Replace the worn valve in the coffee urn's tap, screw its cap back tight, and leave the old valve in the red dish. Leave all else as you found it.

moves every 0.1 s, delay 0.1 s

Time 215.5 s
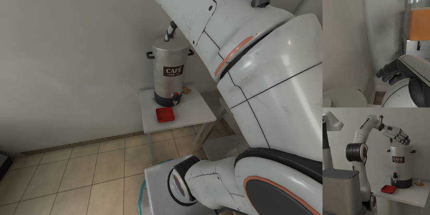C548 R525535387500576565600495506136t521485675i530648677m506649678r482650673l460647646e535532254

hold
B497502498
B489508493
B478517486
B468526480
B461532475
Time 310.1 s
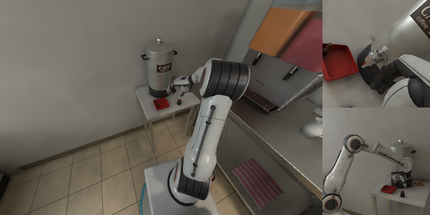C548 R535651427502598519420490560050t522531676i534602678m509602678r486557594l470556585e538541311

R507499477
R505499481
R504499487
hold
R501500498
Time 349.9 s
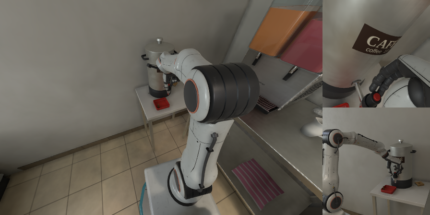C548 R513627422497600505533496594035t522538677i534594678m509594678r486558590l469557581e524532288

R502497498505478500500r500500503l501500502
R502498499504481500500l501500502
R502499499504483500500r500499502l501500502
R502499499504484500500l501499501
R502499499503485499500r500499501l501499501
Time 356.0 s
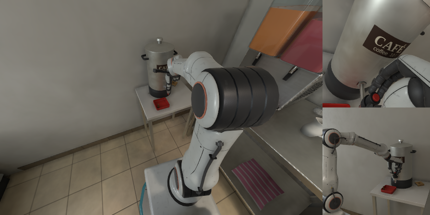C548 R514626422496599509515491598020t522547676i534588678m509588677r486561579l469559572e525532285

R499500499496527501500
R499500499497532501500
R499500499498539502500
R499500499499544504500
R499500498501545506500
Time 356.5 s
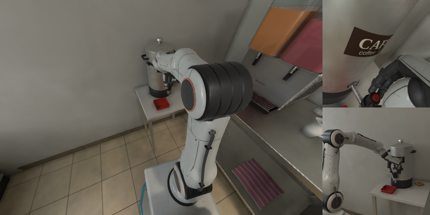C548 R514626422496600507572498569020t522546676i534587678m509587677r486561579l469559572e520535296

R500500498502538506500
R500500498502525504500i498491497m500492498
R499500498501514503500
R499500498500506502500
hold
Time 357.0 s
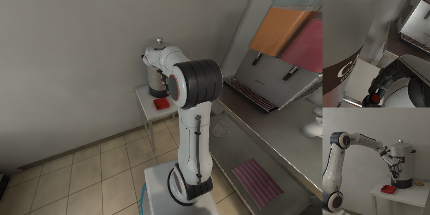C548 R514626422494599514597502524020t522545676i534587678m509587677r486561579l469559572e516538304

hold
Rt501509498i499495499m500496499
R499500498500499501500t500501500i500499500m500499500
R499500498500498501500t500499500i500501500m500501500
R499500499500497500500t500499500i500502500m500502500
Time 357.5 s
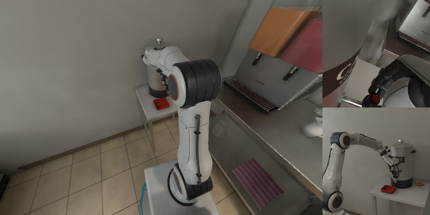C548 R513626422494599514597502525023t522544677i534588678m509588677r486561579l469559572e516538303

R499500499499494499500t500498500m500502500
R500500499498488498500t500497500i500502500m500502500
R500499500496476496500t500496500i500503500m500503500
R500499500496463494500i500503499m500503500
R500499499499456495500m500503500
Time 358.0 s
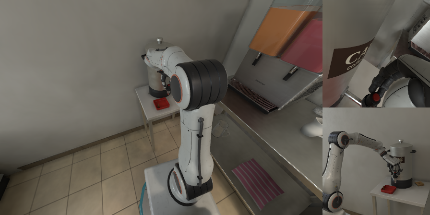C548 R513627422497600506581499558031t522540677i534592678m509592677r486561579l469559572e519535298

R501498498501454497500r500500501l500500501
R502498498503460498500i500501501r500499502l500499502
R502498498504467499500r500495505l501497507
R502498498504473500500t499499500m500500501r500497508l500499505
R502498499505478500500r500499505l502497505
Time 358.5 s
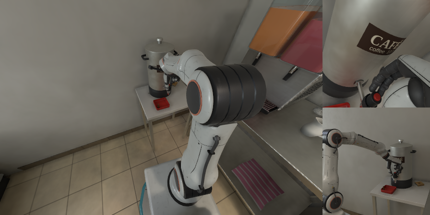C548 R513627422497600506528495596033t522540677i534594678m509594677r486558583l469557576e524532288

R502498499505481500500r500500504l501498504
R502498498504482500500r500500503l501498504
R502498499503484500500
R502500499503485499500r500500503l501500502
R501500499503485498500i499500500r500500503l501500502
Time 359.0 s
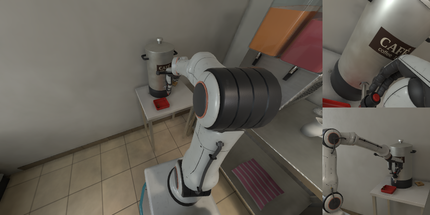C548 R514626422496599512491488599034t521539676i534594678m509594678r486557590l470555582e526532284

R501499499503484498500r500500503
R501499499502482497500r500500502l500501502
R500499499502480496500
R500499499503477495500
R500499499502473494500
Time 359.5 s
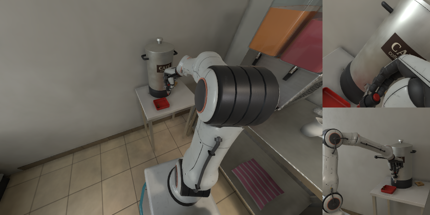C548 R514626422499599516454485588034t521539676i533594678m509594678r486557593l470555585e528532287

R501499500502470493500
R501500500501466494500
R501500499501463496500
R502500500500461498500
R503500500499461499500
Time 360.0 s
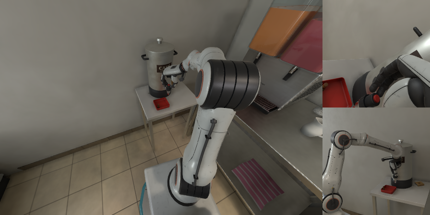C548 R514626422498598520409490541034t521539676i533594678m509594678r486557593l470555585e532537302

R503500500498460500500
R503500501498460500500
R503501501498463500500
R502501500498466500500
R501501500498474500500
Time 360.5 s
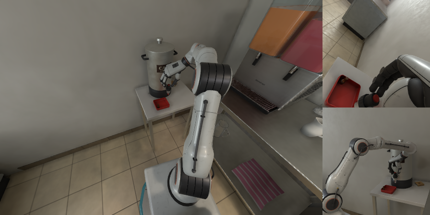C548 R514626422486598514405490471034t521539676i533594678m509594678r486557593l470555585e536552327

R500501500498484499500
R500500499498492499500
hold
hold
hold
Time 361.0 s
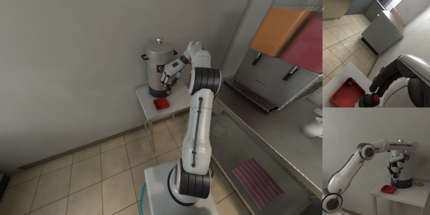C548 R514626422484598510411490456034t521539676i533594678m509594678r486557593l470555585e536557333

Rt500501500i500498500m500499500
Rt500505500i500494500m500495500
hold
Rt500504500i500494500m500495500
Rt500504500i500494500m500498500
Rt501508498i500495498m499495498l500500499
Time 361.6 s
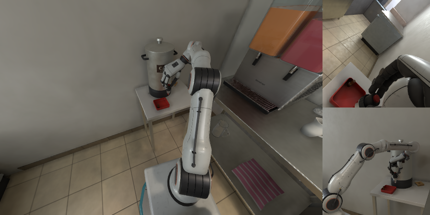C548 R514626422484598510411490456024t521543677i534588679m509589678r486557593l470555585e536557333

Rt502523493i498489496m499489495r500501496l500500496
Rt503532488i497485494m499485493r500500496l501501496
Rt502525491i498487495m500488495r500500496l501501496
R500499499500503500500t502525491i498485495m500487495r500500496l501501496
R500499498500507500500r500500496
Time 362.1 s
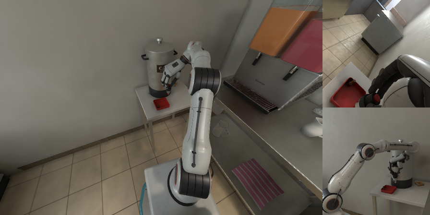C548 R514626422484598510410490457020t522546676i534587678m509588677r486557590l470556581e536557333

R500499498500516500500t502526491r500501496l501501497
R499499497500527500500t504528490i497485495m499485494r499501496l500501497
R499499497501534500500t505532488i497483494m499483493r499501496l500501497
R499499497501538500500t506536486i496481493m499482492r499501496l500501497
R499499497501540501500r500501497l500501497
